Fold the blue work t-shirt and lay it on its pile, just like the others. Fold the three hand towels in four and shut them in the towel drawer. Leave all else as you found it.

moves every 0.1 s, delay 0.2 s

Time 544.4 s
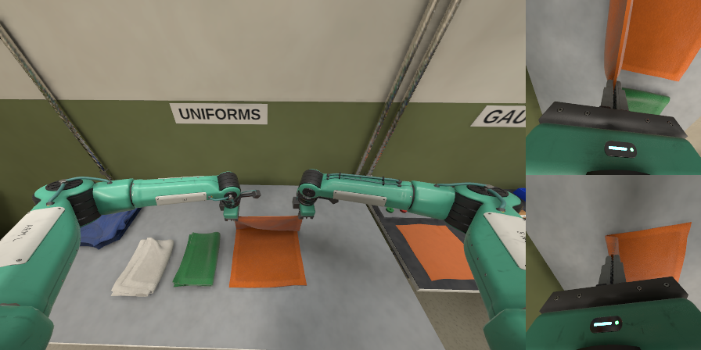C540 R538652354500599517500517401003e621580307 L472653354500599517499517401003e386580313 E500540

R498513478506500500500 L499512478506500500500
R499515479506500499500 L499514478506500500500
R500517479506500499500 L499517479506500500500
R499519480506500500500 L498518479506500500500
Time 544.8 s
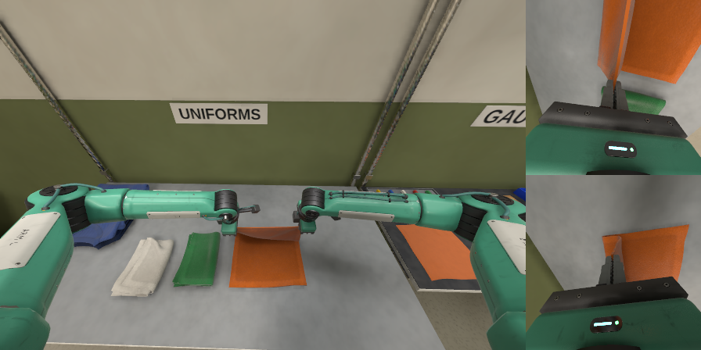C540 R538658345500597526500526403003e624584304 L471658345500597526499526403003e383583311 E500540

R499519480506500500500 L499518479506500500500
R499519479505500500500 L499518479505500500500
R499518479505500500500 L499518480505500500500
R500518480505500500500e500512495 L499517480505500500500
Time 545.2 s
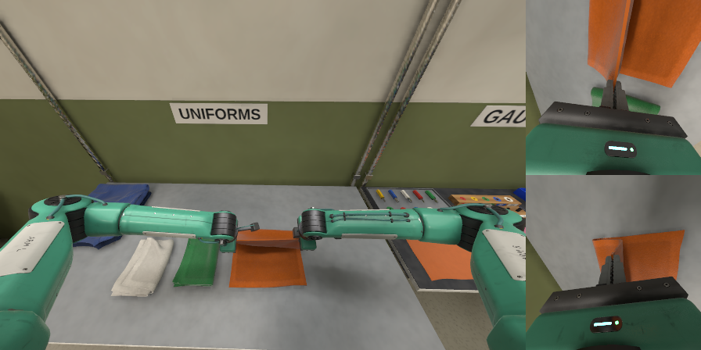C540 R537666337500594533499533406003e625590300 L470666336500594534499534406003e382590308 E500540

R500517481505500500500 L499517480505500500500
R500518481505500499500 L499517480505500500500
R499518480505500499500 L499518480505500500500
R499518480505499500500 L500518480505500500500
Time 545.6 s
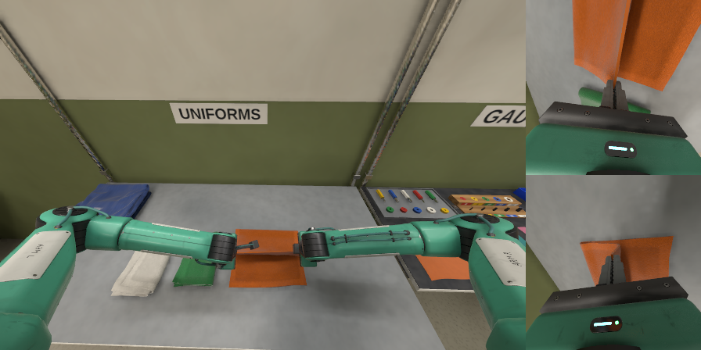C540 R537674329500592540499540408003e625596298 L470674328500592540499540408003e382597305 E500540

R500519481505499500500 L500518480505500500500
R500518482504500500500 L500517482504500500500e502513495
R500510488 L499511489
R500503495501500500500 L499503496501500500500
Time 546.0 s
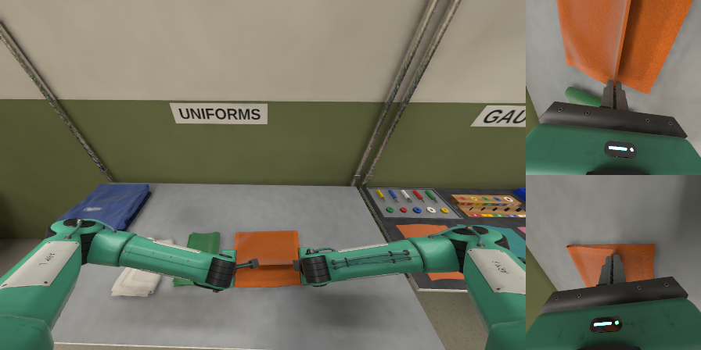C540 R537682321500589546500546411003e624603294 L470682320500589546499546411003e383604302 E500540

hold
hold
hold
hold
R500499500 L499499500
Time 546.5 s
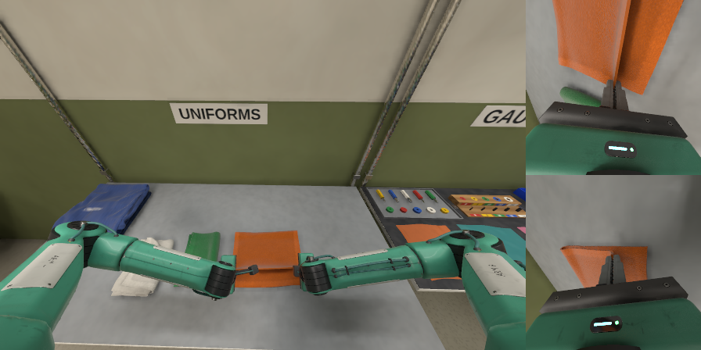C540 R537683320500588547500547412003e624604294 L470683320500588547499547412003e383605302 E500540

R500499501
L499500500
hold
hold
hold
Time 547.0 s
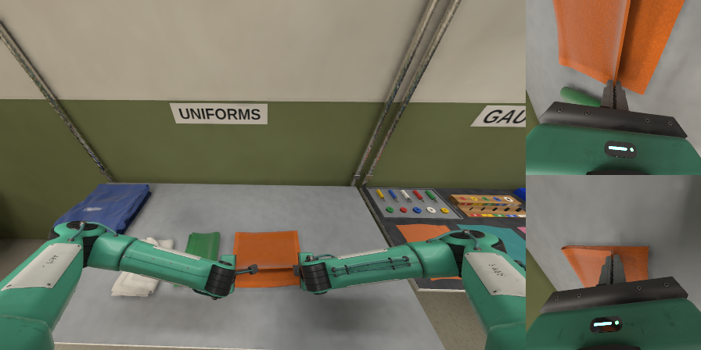C540 R537683320500588547500547412003e624604294 L470683320500588547499547412003e383604302 E500540

R501502494 L500501494
R501505490 L501503490
R501505488 L502504488
R501504488 L501504488
R501503487 L501504488e505499504
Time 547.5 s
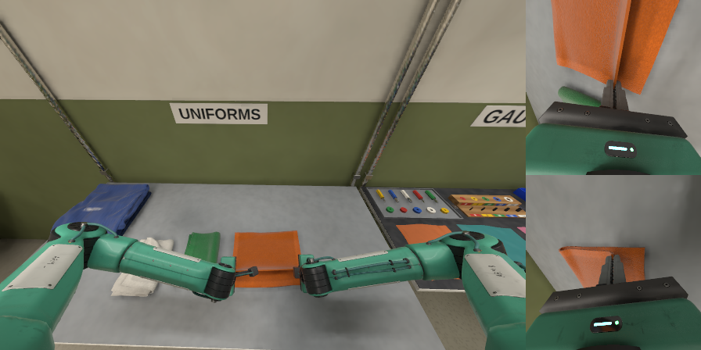C540 R537685318500588547500547412003e624606293 L470684317500588547499547412003e383606301 E500540

R501503487 L501503487e509492511
R501503487 L501502487e512488516
R501503488 L501502488e512488516
R501501492 L500501492e508492510
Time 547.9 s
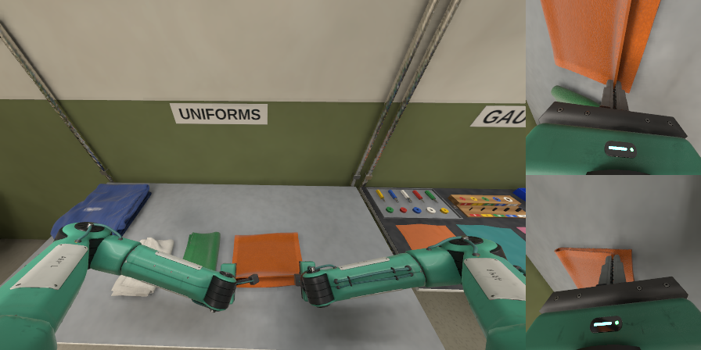C540 R537687313500588547500547412003e625608291 L471686312500588547499547412003e387605304 E500540

Le503496504
hold
hold
R499498496497500500516 L499498496497500500515
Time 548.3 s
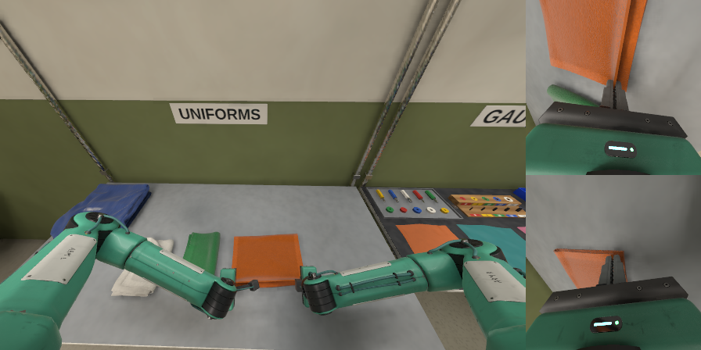C540 R537687310500588547500547412003e625608290 L470687310500588547499547412003e389602307 E500540

R498497491494500500522 L499497491494500500522
R499496486490501500500e499493506 L500496487490500499500
R499495484487501499503 L500495485487500499500
R499492489488499499500 L501492489487499500500
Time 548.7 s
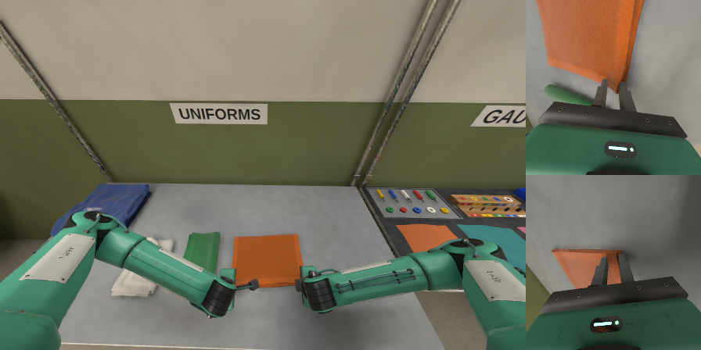C540 R537686308500591541500541409025e625607291 L470686307500591541499541409025e387601307 E500540

R499489494490496499500 L502490494490497500505
R500488498492495499500 L504488498493496499500
R500487500494494499504 L504487500494495499500
R500485501495494499500 L505486500495495499500
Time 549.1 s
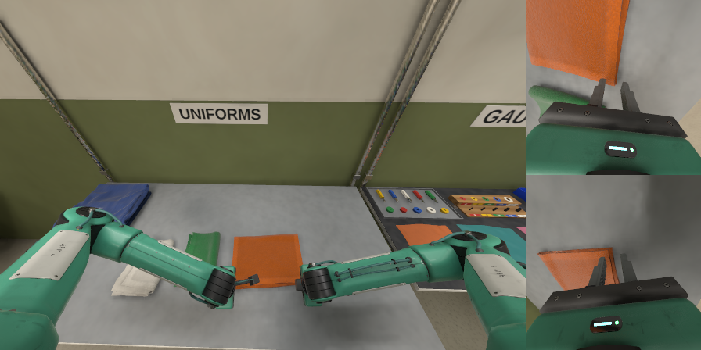C540 R537683304500597525503525403028e625602294 L471683304500597525502525403030e386597308 E500540

R500484501495494499500 L506484501495495499504e502490506
R500483502495494499500 L507483503495495499500e503488507
R500483503496494499500 L507483504495496499500
R500489501497497499500 L505489503
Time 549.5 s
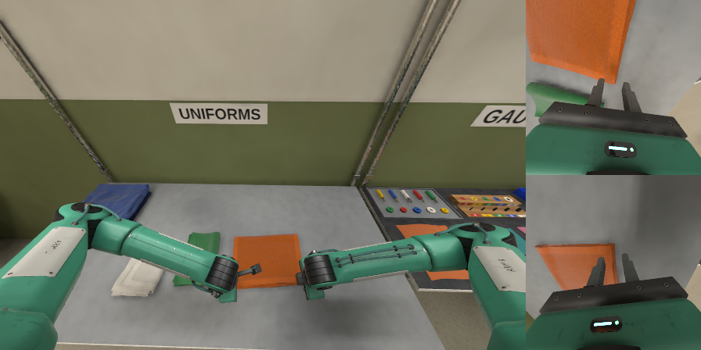C540 R537677305500598518512517402032e626596297 L473676305500598517510517402034e387593310 E500540

R499496500499499499503 L502496500499499500500
hold
hold
hold
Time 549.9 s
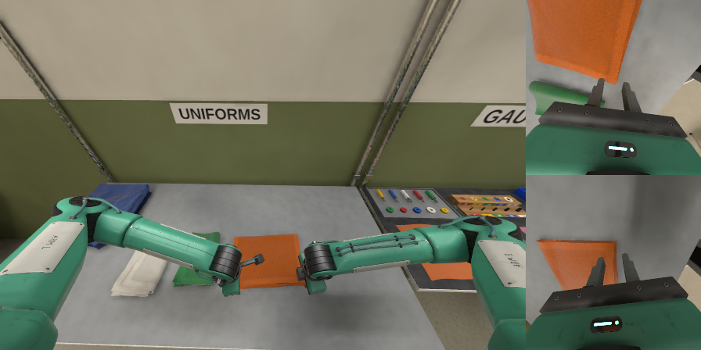C540 R537673306501599514517514402035e626594298 L475673305500599514513513402034e388592311 E500540

hold
R500499500499493500500 L508496510499493500500
R500499501499486500500 L516493522498485500500
R501499503499484500500 L521492526498483500500
R501500502499484500500 L522493525498483500500
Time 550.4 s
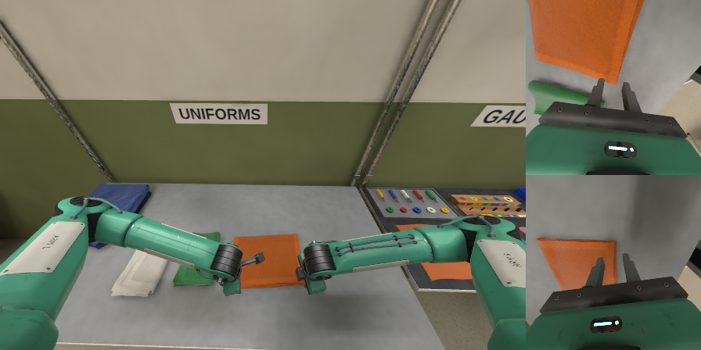C540 R537673306500599513524513404035e626593298 L478672309499599513520512403034e391592313 E500540

R500500502499484499500e499489506 L522494524498483500500
R500499502499484499500 L522496523498482500500
R500499502498484499500 L522497523498482500500
R500499502498484500500 L523497523498483500500
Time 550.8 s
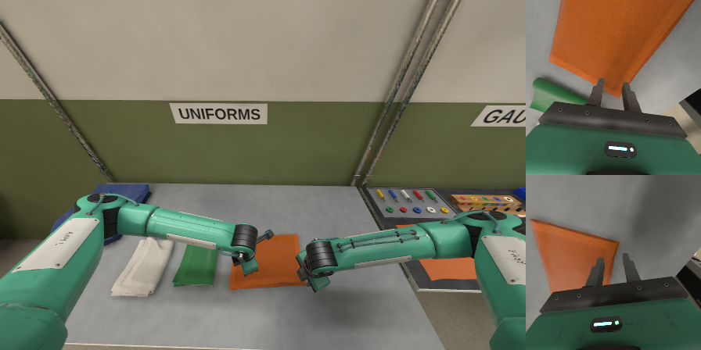C540 R537673307497599512546512412035e626589300 L487669320496600508545509411034e400594316 E500540

R499499502499483500500 L524497523498483499500
R500499502499483500500 L524498522498483499503
R499499501499484500500 L524499522498483500500
R500499502500484500500 L525499522499483501500
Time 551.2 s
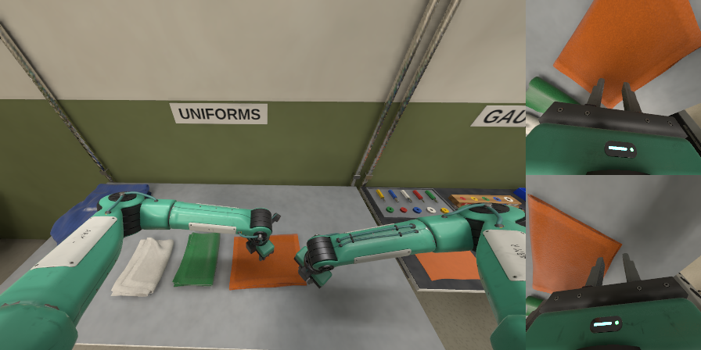C540 R537673308495600509567510426035e626585301 L497669330495600503566505425034e410596319 E500540

R500500502500483500500 L526501521500483501500e533502506
R500501502501483501500 L527502520501483502500
R499502502501483501500 L527504520502483502500
R500503501501483501503 L527505520502483502500
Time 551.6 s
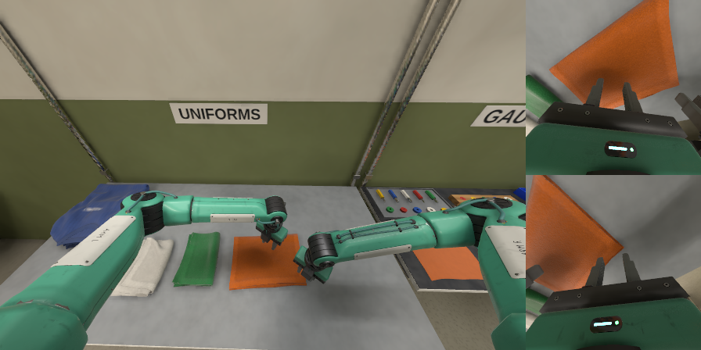C540 R537674309493600506583509445035e626583301 L509669340493600500583505445037e425598321 E500540

R499504501501483501500 L528507520502483502500
R500505502501483501500 L529508520502483502500
R499506502501483501500e498494504 L529510519501483502500
R499506502501483501500e497493505 L530511519501483502500
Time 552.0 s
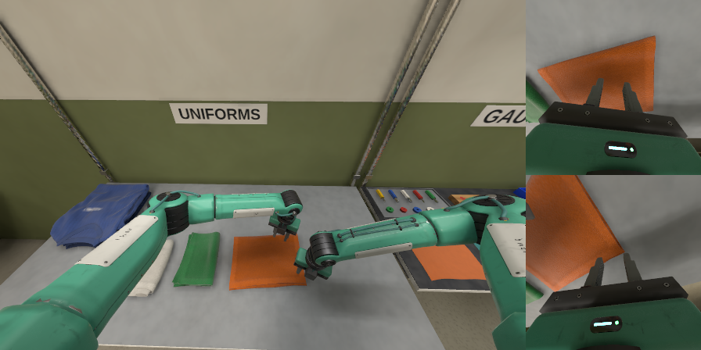C540 R537675310490599506594512468038e626581302 L521672349490599499594509468037e442600321 E500540

R499506502501482501500 L531513518502483502500
R500506502501484501500 L529512517502484502500
R500503501500490501500 L517507510502490501500
L505501503
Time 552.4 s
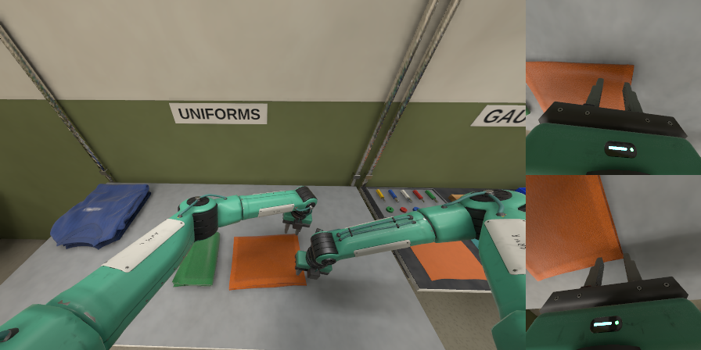C540 R537679312487599504599514494038e625579303 L534678357487599497599513494037e464601316 E500540

R498499499
hold
hold
hold
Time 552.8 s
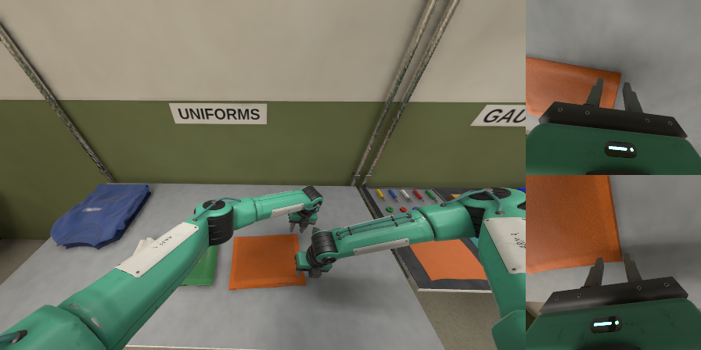C540 R537679312486599503599514499038e625578304 L537679359486599497599514500037e466601316 E500540

R500505498 L500505498500500500500
R499511498 L499511498
R498514499501500500500 L499513498
R498514499 L498513498500499500500
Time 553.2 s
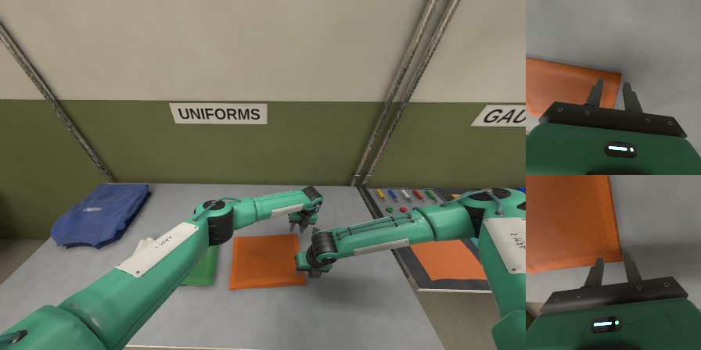C540 R537681312486599503599514499038e624580304 L537681359486599497599514500037e467602315 E500540

R499514499 L498513498
R500512499 L499512497
R499507499500500499500 L500507497
hold
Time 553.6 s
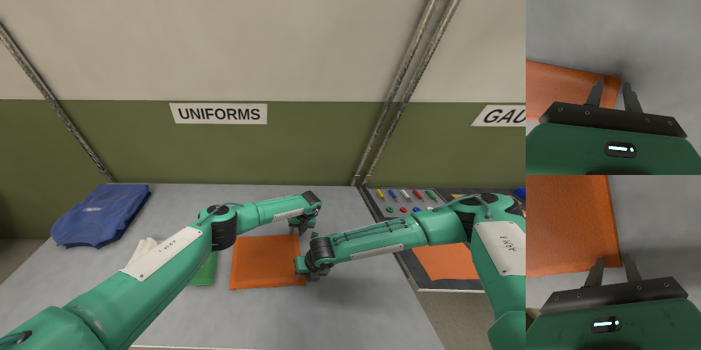C540 R537687312486599504599514499038e623584304 L537687359486599497599514500037e469605313 E500540

hold
hold
hold
hold
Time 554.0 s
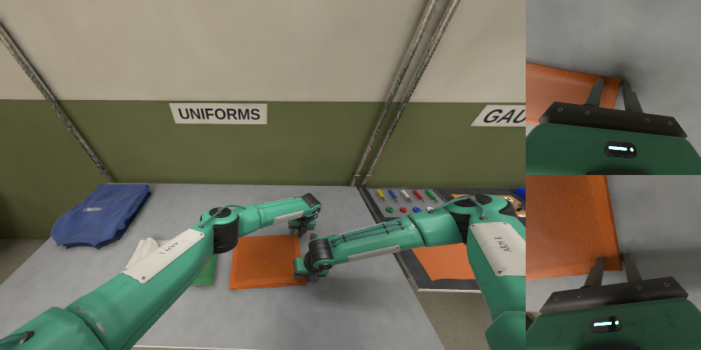C540 R537688312486599504599514499038e622584304 L537688358486599497599514500037e470605312 E500540

R499499499
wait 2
L499499499
R499500499 L498501499
R499501499 L498502499
R498502499 L498502499
R498502499 L499502499
R499502499 L498503499
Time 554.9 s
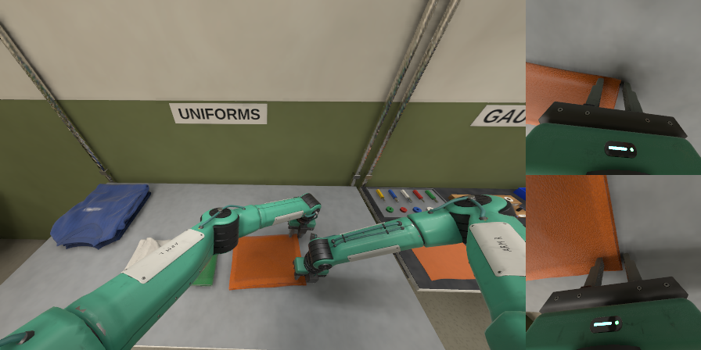C540 R537689312486599504599514499038e622585304 L537689358486599497599514501037e470605312 E500540

R499501499
hold
R499501499
R499502499
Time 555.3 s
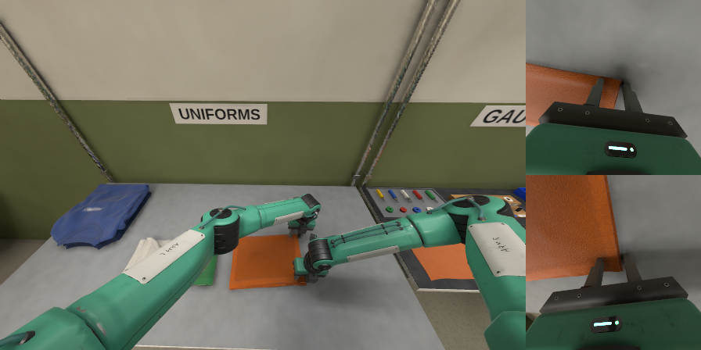C540 R537689313486599504599514499037e622585305 L537689359487599497599514500037e470605312 E500540

R498502499500500500495 L498502499500500501496
R497501499 L497502499
R496501499500500500494 L496502499500500500495
R496501499 L495502499
R497501499500500500494 L494501499500500500493
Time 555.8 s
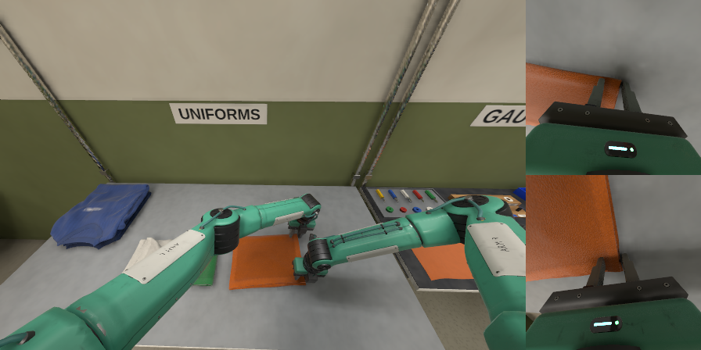C540 R536689312486599504599514499028e621585305 L537689359486599497599514500029e470605312 E500540

R497501499 L494501499
R497502499500500499495 L495502499500500500495
R497502499 L496502499
R498502499500500500495 L496502499500500500495
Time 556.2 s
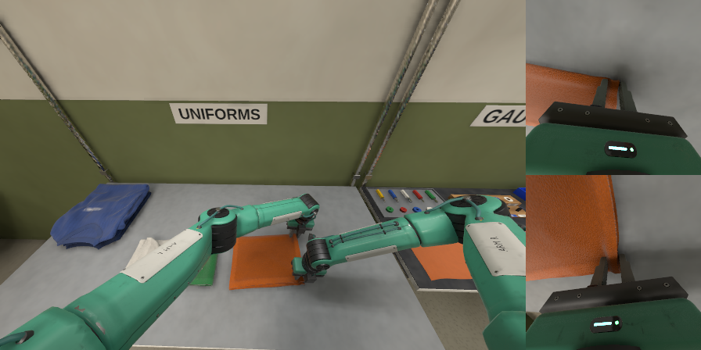C540 R535689313486599504599514500018e620586306 L536689359486599497599514500019e468606313 E500540

R497501499500500500500 L496501499
R498502499500500499495 L497502499500500500494
R497502499 L496502499
R497502499500500500494 L496502499500500500493
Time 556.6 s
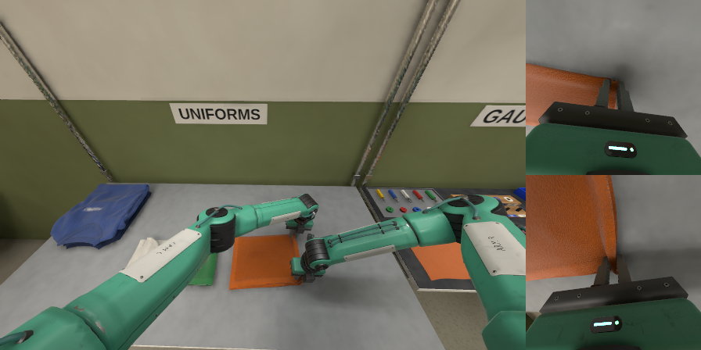C540 R534689313486599504599514500012e620586306 L535689359486599497599514500013e467606313 E500540

R497501499500500500494 L496502499500499499493
R498501499500500500495 L497502499500499499494
R498502499500500500495 L497502499500500500494
R499502499500500500495 L498502499500500500494
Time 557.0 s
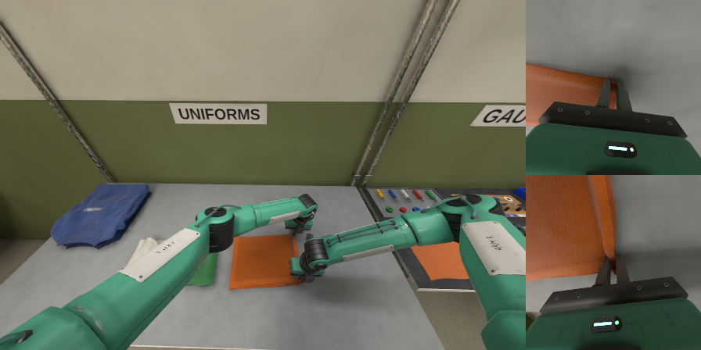C540 R533689313486599504599514500010e619586306 L534689359486599497599514501011e466606314 E500540

hold
hold
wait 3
R496491499500500496500 L495492498500500497500
R494482499500500493500 L493482498500500494500
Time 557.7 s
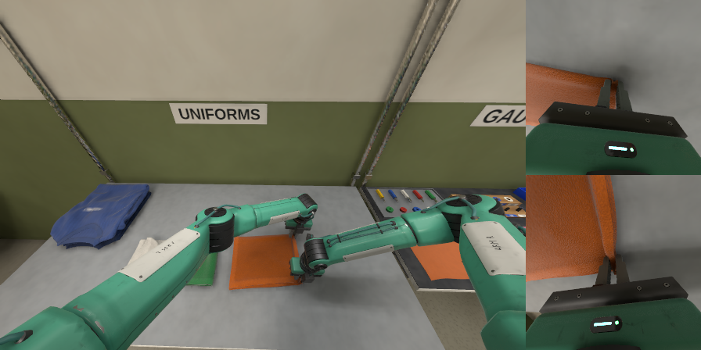C540 R534689313486599504599514500010e619586306 L534689359486599497599514501011e466606314 E500540

R491477499500500492500 L491477499500500492500
R490477498500500493500 L490477498500500493500
R488478497500500495500 L489477498500499495500
R487479498500500496500 L487478498500499497500
